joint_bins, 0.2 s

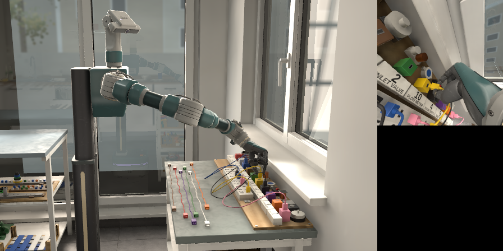R joints 75 29 -100 71 31 -68 55, 692 -207 891, 2 -52 -86, 100 0 2, 6, tips 18 32 124, 16 59 126, 7 45 64, -10 43 57, -22 42 52. Torso joints 766. Base. Camera 187 -1806 1434, 11 97 -20, 99 -11 1

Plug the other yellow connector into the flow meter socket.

127 120 123 121 122 120 126 0 128 128 128 128 128 128 128 128 128 128 128 128 128 128 128 128 128 128 128
